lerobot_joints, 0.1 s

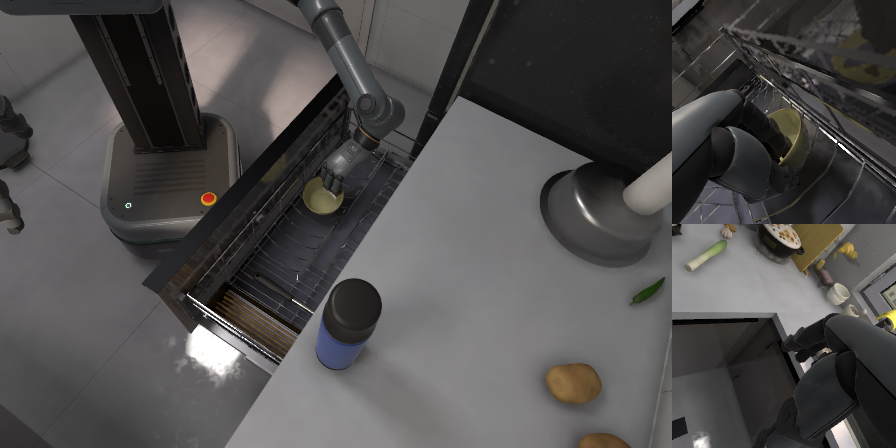R joints 99 41 -62 82 -110 90 -120, 585 42 558, 0 0 -100, 100 0 0, 96, tips 17 -13 122, 29 106 124, 6 107 125, -18 107 121. L joints -28 42 17 95 91 -71 -83, 299 464 69, 2 -10 -99, -58 81 -9, 1, tips 17 -37 124, 24 -56 125, 6 -52 123, -13 -56 121. Torso joints 480. Camera 882 300 937, -46 15 -87, 16 98 9
{"right_j1.pos": 99.3, "right_j2.pos": 40.9, "right_j3.pos": -62.0, "right_j4.pos": 81.5, "right_j5.pos": -109.8, "right_j6.pos": 89.5, "right_j7.pos": -120.0, "right_grip.pos": 100, "right_thumb_x.pos": 16.8, "right_thumb_y.pos": -12.7, "right_thumb_z.pos": 121.9, "right_index_x.pos": 29.1, "right_index_y.pos": 105.9, "right_index_z.pos": 123.5, "right_middle_x.pos": 5.6, "right_middle_y.pos": 107.0, "right_middle_z.pos": 124.6, "right_ring_x.pos": -18.0, "right_ring_y.pos": 106.8, "right_ring_z.pos": 121.1, "left_j1.pos": -28.4, "left_j2.pos": 41.7, "left_j3.pos": 16.8, "left_j4.pos": 95.0, "left_j5.pos": 90.9, "left_j6.pos": -71.2, "left_j7.pos": -83.1, "left_grip.pos": 1, "left_thumb_x.pos": 17.0, "left_thumb_y.pos": -36.8, "left_thumb_z.pos": 123.9, "left_index_x.pos": 24.3, "left_index_y.pos": -55.9, "left_index_z.pos": 125.3, "left_middle_x.pos": 5.6, "left_middle_y.pos": -52.1, "left_middle_z.pos": 123.5, "left_ring_x.pos": -13.4, "left_ring_y.pos": -55.9, "left_ring_z.pos": 121.2, "t1.pos": 479.6}

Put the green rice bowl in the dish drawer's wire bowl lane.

{"right_j1.pos": 99.3, "right_j2.pos": 40.9, "right_j3.pos": -62.0, "right_j4.pos": 81.5, "right_j5.pos": -109.8, "right_j6.pos": 89.5, "right_j7.pos": -120.0, "right_grip.pos": 100, "right_thumb_x.pos": 16.8, "right_thumb_y.pos": -12.7, "right_thumb_z.pos": 121.9, "right_index_x.pos": 29.1, "right_index_y.pos": 105.9, "right_index_z.pos": 123.5, "right_middle_x.pos": 5.6, "right_middle_y.pos": 107.0, "right_middle_z.pos": 124.6, "right_ring_x.pos": -18.0, "right_ring_y.pos": 106.8, "right_ring_z.pos": 121.1, "left_j1.pos": -28.4, "left_j2.pos": 41.7, "left_j3.pos": 16.8, "left_j4.pos": 95.0, "left_j5.pos": 90.9, "left_j6.pos": -71.2, "left_j7.pos": -83.1, "left_grip.pos": 4, "left_thumb_x.pos": 16.8, "left_thumb_y.pos": -36.6, "left_thumb_z.pos": 123.7, "left_index_x.pos": 24.3, "left_index_y.pos": -58.4, "left_index_z.pos": 125.3, "left_middle_x.pos": 5.6, "left_middle_y.pos": -55.1, "left_middle_z.pos": 123.5, "left_ring_x.pos": -13.4, "left_ring_y.pos": -58.9, "left_ring_z.pos": 121.2, "t1.pos": 479.6}
